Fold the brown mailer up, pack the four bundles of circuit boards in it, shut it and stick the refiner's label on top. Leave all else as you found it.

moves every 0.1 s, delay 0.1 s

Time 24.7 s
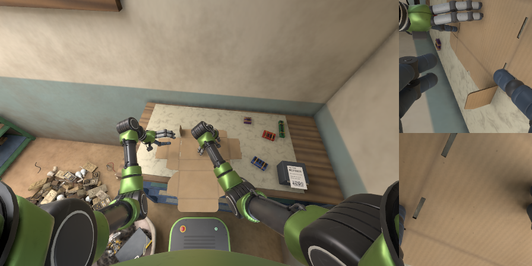C556 R513712368499600501418500443126t500425646i512574646m488574647e536653280 L455688362589544515457590493059t500539645i512463646m488463646e435657272 E500556

L482525449
L489527463
L496527479
Rt500503501 L501525491
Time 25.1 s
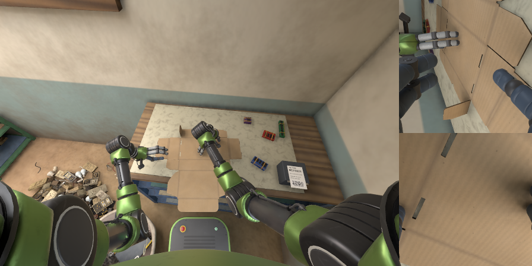C556 R513712368499600500418499443126t500424645i512574646m488574647e536653280 L447696344589544515457590493059t500539645i512463646m488463646e437660257 E500556

L504520497
L506516500
Rt500503502 L510510500
L514505501
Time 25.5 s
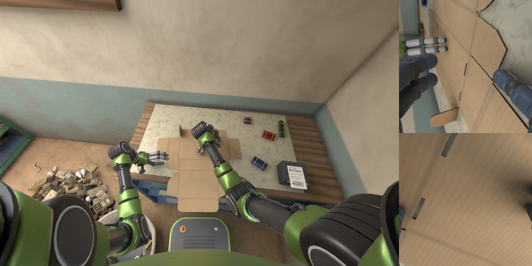C556 R513712368499600500418499442126t500425645i512574646m488574647e536653280 L447704341589543515457590493059t500539645i512463646m488463646e438660255 E500556

L513500500
L509496500t500502500
Ri500492503m500494502 L507492500
L508487500
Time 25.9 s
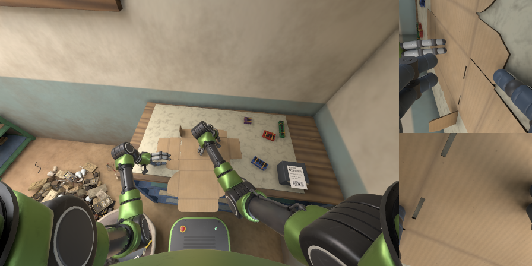C556 R513712368499600500418499442126t500424645i512574647m488574647e536653280 L450704341588544515456590493060t500540645i512463646m488463646e439660254 E500556

L510481500t500497501
Rt500504502 L512478500t500495501
L517476500t500493501
L521476500t500492500
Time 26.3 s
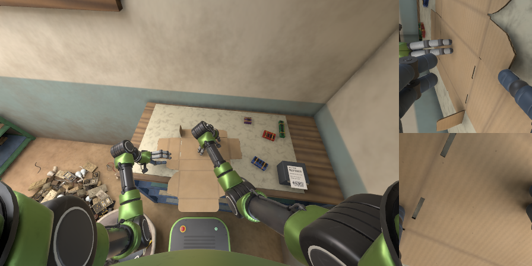C556 R513712368499600500418499442126t500424645i512574647m488574647e536653280 L451699341588545515455589493065t500545646i512463646m488463646e440660253 E500556

Ri500493503 L526478500t500491500
Rt500505502 L532482500t500493500
L538492501t500498501
Rt500505502m500495502 L543501501t500503501
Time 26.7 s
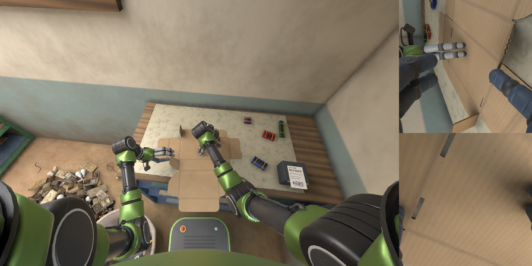C556 R513712368499600500418499442126t500424645i512573647m488573647e536653281 L457691341588545515455589493053t500532645i512463646m488463646e440660252 E500556

Ri500493503m500495502 L546507501t500508502
L547512501t500514502
Rm500495502 L543518501t500519503
Rm500495502 L538521501t500514501
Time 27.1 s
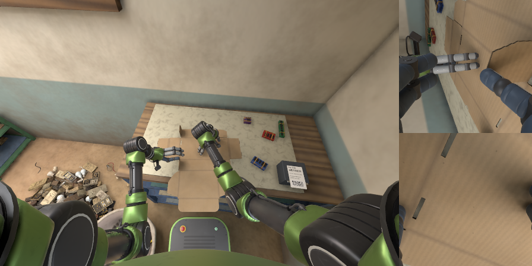C556 R513712369499600500418500442126t500425646i512574647m488574647e536653281 L471692341588544514456590493051t500530645i512463646m488463646e441661250 E500556

Rt500505501 L530524500t500508500
Ri500493502 L522526499
L514526500
Ri500492502 L507524500t500500499
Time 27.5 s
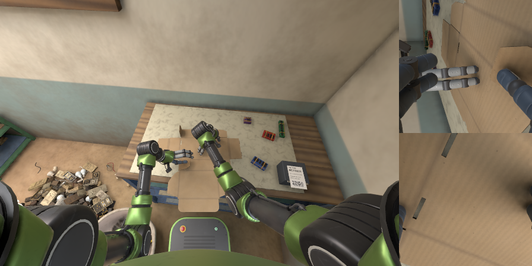C556 R513712368499600500418499442126t500425645i512574647m488574647e536653280 L482699341589544514457590493064t500544646i512463646m488463646e441661248 E500556

L503518500t500500499
L502510500t500505501
L500491500t500510502
Rt500505503i500493503 L496471502t500513503
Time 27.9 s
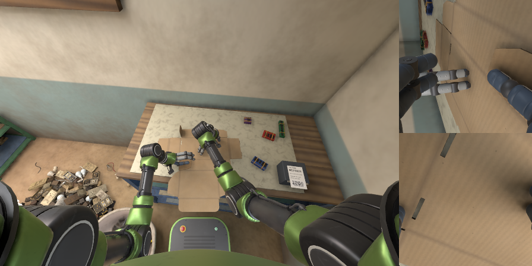C556 R513712369499600500418499442126t500424645i512574646m488574647e536653281 L483704341588544515456590493052t500531643i512463646m488463646e441661249 E500556

L484451505t500513502
L471441512
L456451526t500501500
L445468541t500495499
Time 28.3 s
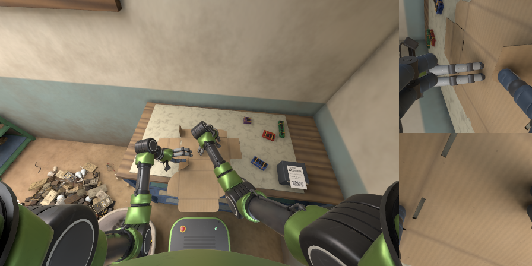C556 R513712368499600501418500442126t500425646i512574646m488574647e536653280 L478691342588544515456590493066t500545646i512463646m488463646e441661250 E500556

Rt500505502i500492503 L436485550t500494499
L432496551
L429509544
L431519535t500499500
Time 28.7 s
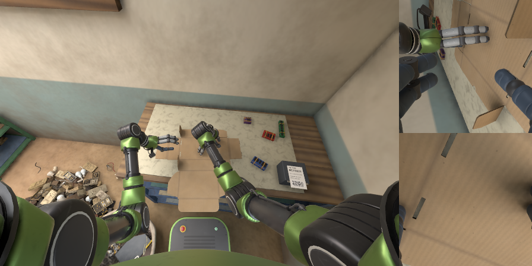C556 R513712368499600500418500442126t500425646i512574646m488574647e536653280 L459683356589543515457590493061t500540645i512463646m488463646e437658267 E500556

L450519522
L473512511
hold
hold
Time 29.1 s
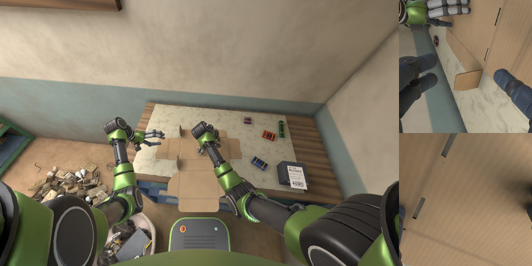C556 R513712368499600500419500442126t500425646i512574646m488574647e536653280 L441689365589543514458590493060t500539645i512463646m488463646e430654278 E500556

hold
hold
hold
Rm500494502 L500501501
hold
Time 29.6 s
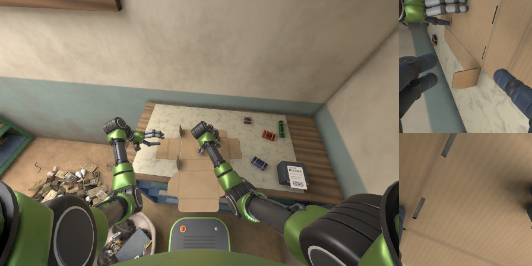C556 R513712368499600500418500442126t500425646i512574646m488574647e536653280 L441689365589544515457590493060t500539645i512463646m488463646e429654278 E500556

Ri500491504
hold
hold
Ri500491503 L483509504
L468519508
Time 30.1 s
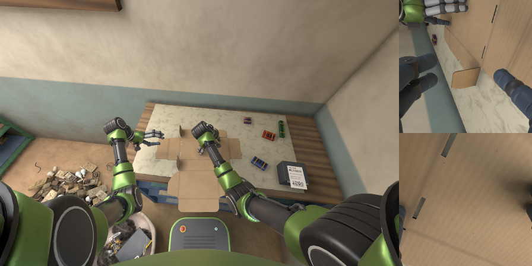C556 R513712368499600500418500442126t500425646i512574647m488574647e536653280 L440689366589544515457590493060t500539645i512463646m488463646e429654279 E500556

L462528508
L470531506
L485529503
L496525501
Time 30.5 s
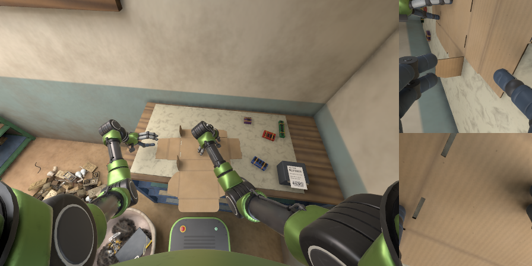C556 R513712368499600500419500442126t500425646i512574647m488574647e536653280 L430698368589543514457590493060t500539645i512463646m488463646e425652283 E500556

L504520500
Rm500495502 L506516500
L511510500
L514505500
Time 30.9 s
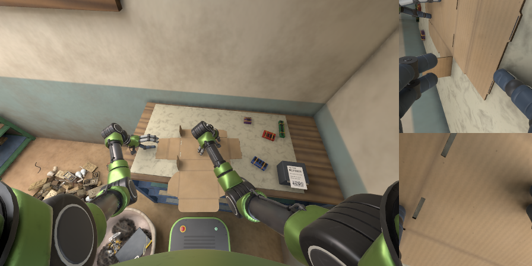C556 R513712368499600500418500442126t500425646i512574647m488574647e536653280 L430704368589543515457590493059t500539645i512463646m488463646e424651284 E500556

L513500500
L509497500
L507492500
L507488499
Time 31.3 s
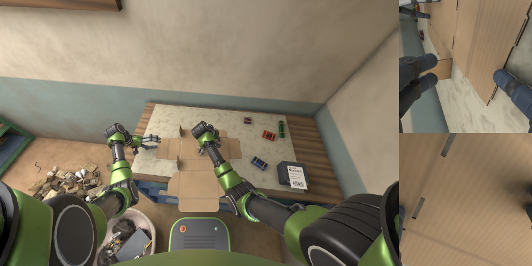C556 R513712368499600500418499442126t500425645i512574647m488574647e536653280 L432704368588544515456590493060t500540645i512463646m488463646e425652284 E500556

L509483499
Rt500506502i500492502 L512479499
L516478499t500495500
L520478499t500493500
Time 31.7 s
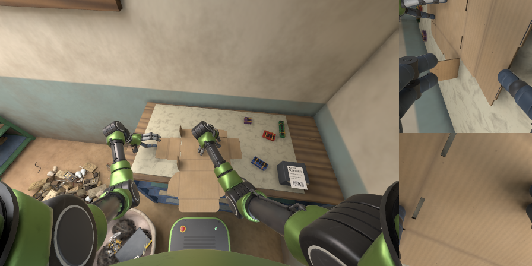C556 R513712368499600500419499442126t500424645i512574646m488574647e537653280 L434699368588545515455589493065t500544645i512463646m488463646e427652282 E500556

Ri500492503m500496502 L525480499t500492500
L530483499t500492501
L535487499t500494501
L534490499
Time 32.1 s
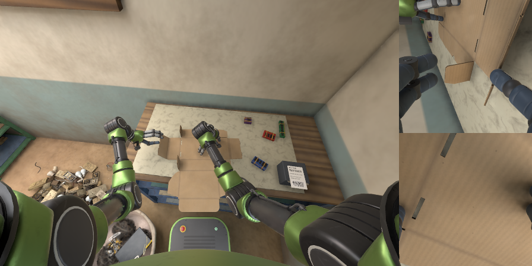C556 R514712368499600500418499442126t500425645i512574646m488574647e537653280 L440692368588546515455589494054t500533645i512463646m488463646e429653281 E500556

L518486500t500504502
L496483500t500508502
L472495501t500508501
L457513501
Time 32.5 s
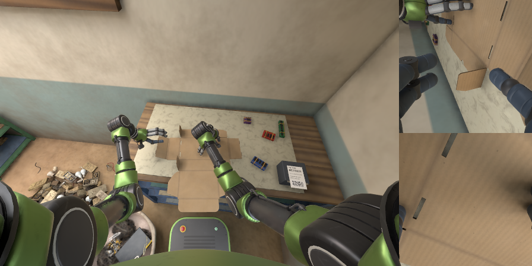C556 R513712368499600501418500442126t500425645i512575646m488575647e536653280 L443687368588544515456590493057t500536646i512463646m488463646e430654280 E500556

Ri500491504m500494502 L455533500t500502499
L463542500
L482542500
Ri500491503 L501535500
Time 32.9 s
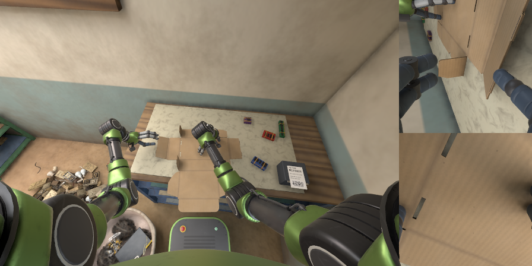C556 R513712368499600500418499442126t500425645i512574647m488574647e536653280 L430697368589543514457590493059t500539646i512463646m488463646e425652283 E500556

Rt500505503 L521523499
L535512499
Ri500491503 L541504499
L541499500
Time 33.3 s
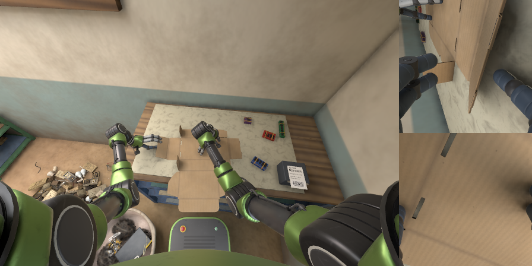C556 R513712368499600500418500442126t500425646i512574647m488574647e536653280 L436704368589543514457590493059t500539645i512463646m488463646e426652283 E500556

Rt500506502 L531491500
L520482500
L514473500
L515467500t500499500
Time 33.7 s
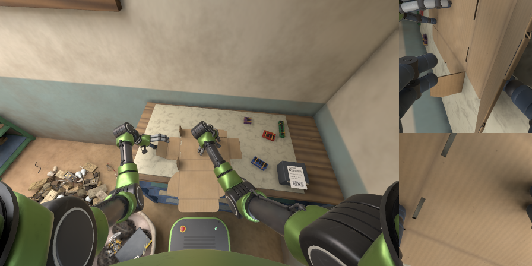C556 R513712368499600500418500442126t500425646i512574647m488574647e536653280 L445701368589544515457590493060t500540645i512463646m488463646e430654280 E500556

L521465500
L526466500t500498500
L530470500t500497500
L531475500
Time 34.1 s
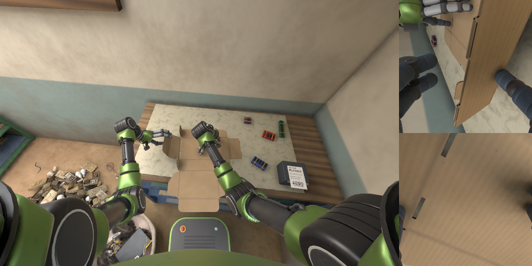C556 R513712368499600500418500442126t500425646i512574647m488574647e536653280 L452690368588544515456590493061t500540645i512463646m488463646e433655278 E500556

L525483500t500497500
L513491500t500497500
Rm500495502 L489498500
L468501501500499500500
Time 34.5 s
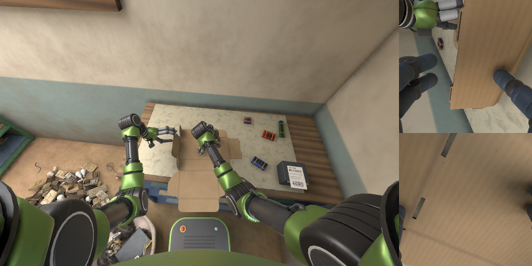C556 R513712368499600500418500442126t500425646i512574646m488574647e536653280 L459685368589544515456590493059t500539646i512463646m488463646e435655278 E500556

L463495506499490501500
R502511497t500506502 L470486510499481502500
R502503497 L479479512499475502500
R502493497 L484477512499474502500t500501500
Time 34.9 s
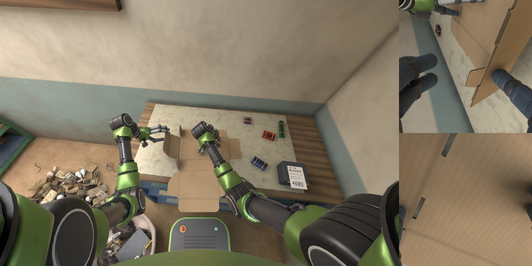C556 R513712368499600500418500442126t500425645i512574646m488574647e536653280 L448682370586545525457589487058t500538646i512463646m488463646e433655278 E500556

R502481497 L485477510500476502500
R502472497 L486479508500479501500
R502474498t500498500i500501500m500501500 L490484503500485501500
R501484497t500495499i500506498m500504499
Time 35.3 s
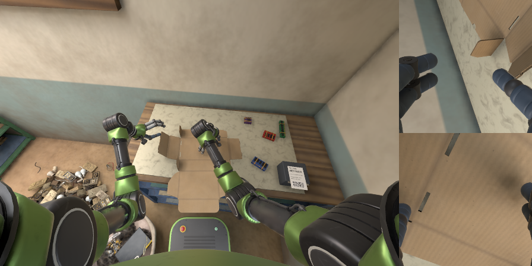C556 R513706366500600500419500442121t500430647i512566649m488570648e536653278 L442675373575547546460588475059t500538646i512463646m488463646e433656272 E500556

R501494498t500495498i500507497m500504498 L499497499
hold
Ri500503499
hold
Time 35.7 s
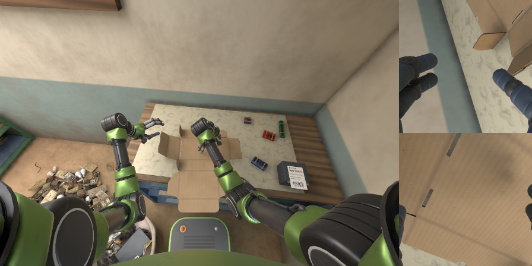C556 R513704366500600500419501442126t500425646i512573647m488573647e536653278 L442674374573547550461588473059t500538646i512463646m488463646e433657272 E500556

hold
hold
L501499497
L501499497
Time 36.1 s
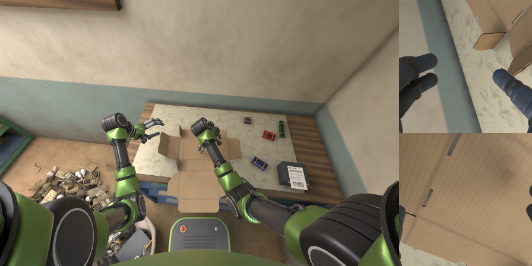C556 R513704366501600500419501442126t500425645i512574647m488574646e536653278 L442674374573547550461588473059t500538646i512463646m488463646e433657272 E500556

hold
hold
hold
R512493497499502502500t500509500i500492500m500491500 L503497507498491497500t500509500i500492500m500492500
R524488495498504505500t500512500i500488500m500487500 L504495516496482494500t500517500i500483500m500483500
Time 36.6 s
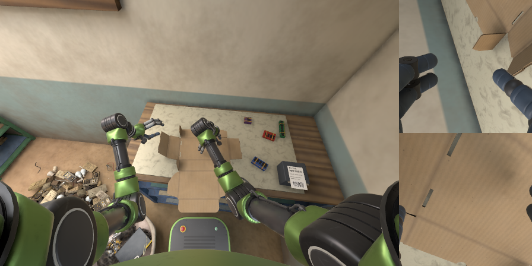C556 R513704366500600500419500442126t500425645i512574647m488573646e536653278 L442674373573547550461588473059t500539646i512462646m488462646e433657271 E500556

R533486492497506508500t500511500i500489500m500488500 L505494524493471491500
R535489490496507510500t500511500i500490500m500489500 L505493529491465489500
R532496487495510513500t500511500i500489500m500488500 L505494529489461487500
R529504483494512516500t500511500i500489500m500488500 L503494527488459486500
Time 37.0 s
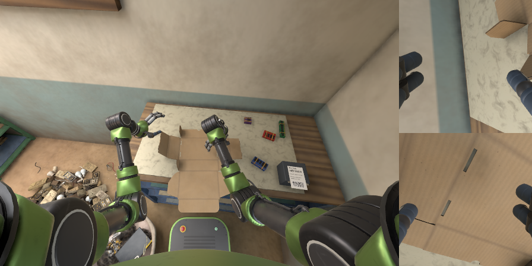C556 R523700364491600497415491448101t500440646i512559647m488557647e540655276 L443672382559545567481588457091t500555646i512447647m488447647e434657272 E500556

R526508481493514518500t500511500i500490500m500488500 L502497523487459485500
R523509480493515520500t500511500i500489500m500488500 L501498519486459484500
R521507480493515520500t500511500i500489500m500490500 L501500514486459484500
R520505479493515520500t500504500i500490500m500495500 L502502510485459484500
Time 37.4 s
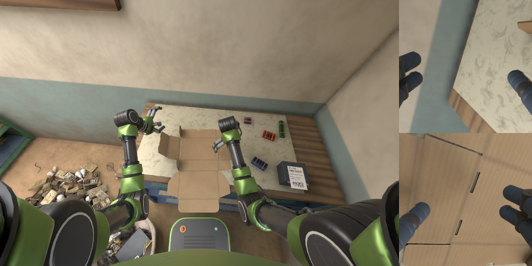C556 R530702358470595493412470463073t500454646i512545647m488543647e546657272 L443671390532549581519580444092t500555646i512446646m488446646e436656274 E500556

R518502479494515520500t500504500i500496500m500497500 L503503505485460483500
R517499480495515521500m500498500 L505505501484460483500
R515497480496514521500t500511498i500494499m500492499 L507506496484461482500
R514494480496514521500t500503499i500497499m500498499 L509507492483461482500
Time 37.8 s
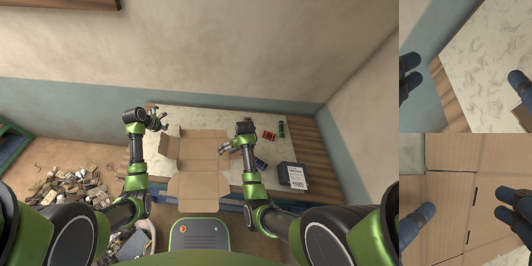C556 R536703352448585494417448480062t500460646i512539647m488538647e551658267 L443673392505560580558563449092t500555646i512446646m488446646e438656275 E500556

R513491480496514521500i500499500m500501500 L513508488482462482500
R513488481497514521500i500502500 L516509484481462482500
R512486482498514521500 L520509481481463482500
R511486483498513521500t500499501 L523509478480463481500
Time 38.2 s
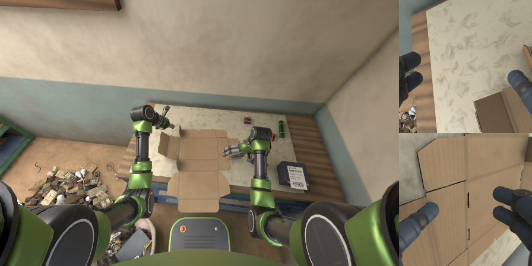C556 R539700346429570501430429495058t500462645i512537647m488537646e553659261 L447676388487576564587540470092t500555646i512446646m488446646e440655277 E500556

R510486484499512520500 L527507475479463481500
R510487485499511518500 L531506473479464481500
R508494488499509515500 L536504471478464481500
R506502491500507511500 L539503470477465481500
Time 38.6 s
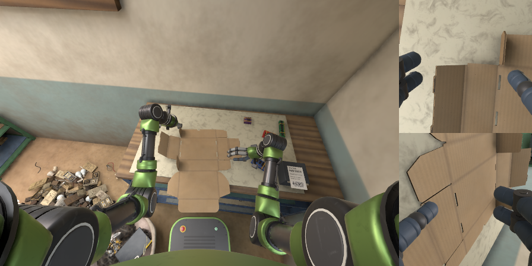C556 R543695341416553511447415505059t500461646i512538646m488538646e554660255 L455679380483591537599517503092t500555646i512446646m488446646e442655278 E500556

R504512493500505508500 L545502470477465480500
R503516495500504506500 L550506471477468481500
R501514496 L556522479482476485500
L560541487488485491500
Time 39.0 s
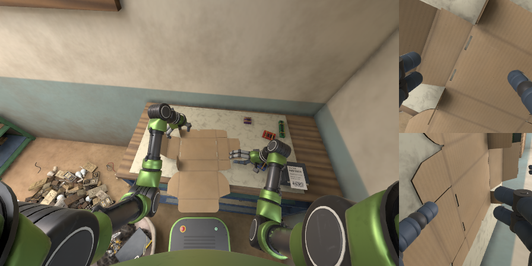C556 R544698339412544516456410508059t500461646i512538646m488538646e554660252 L470681370495600508593501538092t500555646i512446646m488446646e445655279 E500556

L556557493
L547564495
L530561496
L516554497
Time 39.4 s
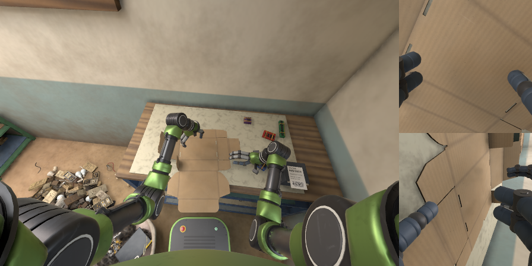C556 R544699339412544516457410508059t500461646i512538646m488538646e553660251 L488699368500600499589500546092t500555646i512446646m488446646e449655278 E500556

L505543498
L500533498
L498520498
L498512498
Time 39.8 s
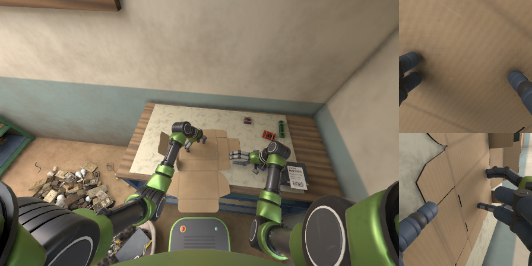C556 R544699339412544516457410508059t500461646i512538646m488538646e553660251 L491711368500600500589500546093t500555646i512445646m488445646e450655277 E500556

Li500501501
L498511498500500499500m500501501
L497511498i500502501m500502501
hold
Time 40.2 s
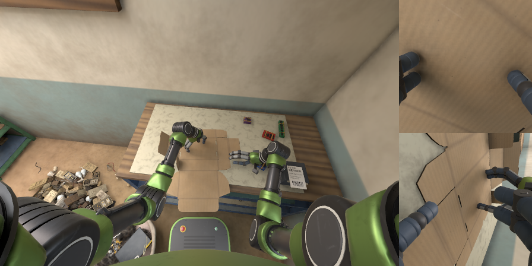C556 R544700340412544516457410508059t500461646i512538646m488538646e553660253 L491712369500600500589500546093t500555645i512444646m488444646e450655278 E500556

Lm500503501
Li500503502m500503502
R499500502 Lt500501500
Lm500503502
Lm500503502
Li500503501
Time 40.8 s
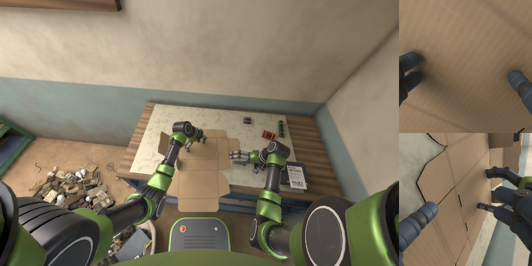C556 R544700340412544516457410508059t500461646i512538646m488538646e553660253 L491711369499600500589501546093t500555645i512445647m488445647e450655278 E500556

Lt500501501m500504502
Lm500504501
Li500504501
R498503501
R496510503 Lt500498500i500502500m500502500
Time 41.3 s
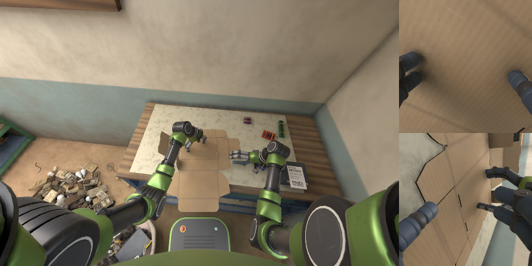C556 R544699340412544516457410508059t500461646i512538646m488538646e553660253 L491711369499600500589501546093t500555646i512445647m488445647e450655279 E500556

R495515503 Lt500494500i500504500m500504500
R494516503 Lt500490501i500507501m500507501
R492512502 Lt500491500i500507501
R487507501 Lt500494500i500506501m500506501
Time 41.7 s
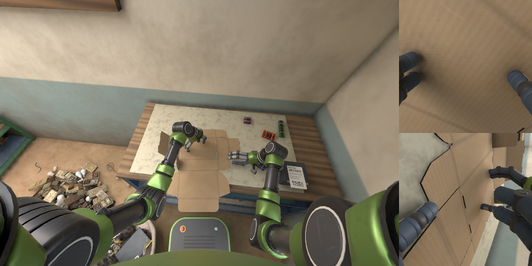C556 R542703341411544516457410508059t500461646i512538646m488538646e553660253 L491711369500600500589500546093t500555645i512445646m488444646e450655278 E500556

R486502500 Lt500496500i500505501m500505501
R489499500t500498500 Lt500499501i500504501
R490495500 Lt500500501m500504501
R490490500 Li500504501m500504501
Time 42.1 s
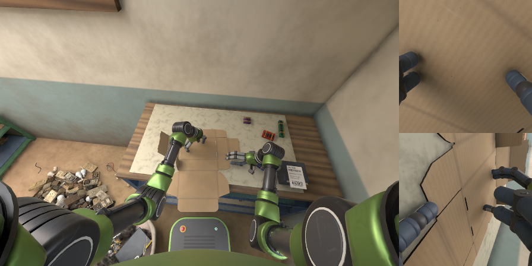C556 R540704342412545517456411508060t500461645i512538646m488538646e552660253 L490711369499600500589500546092t500552645i512444646m488444646e450655278 E500556

R489484500 Lt500501500
R487480500t500505500 Li500503501m500503501
R484477500t500508500 Lt500502500
R480476500t500510500
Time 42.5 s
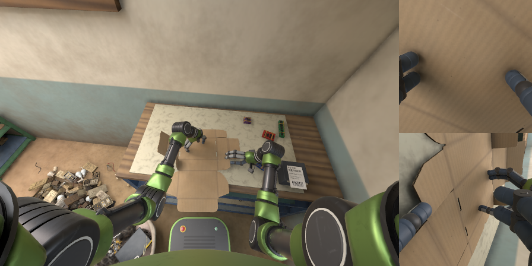C556 R539700341413546517455411508066t500454645i512538646m488538646e552660252 L490711369500600501589500546092t500552645i512444646m488444646e450655278 E500556

R475476500t500511500
R470479501t500511500
R464486501t500506501
R459496501
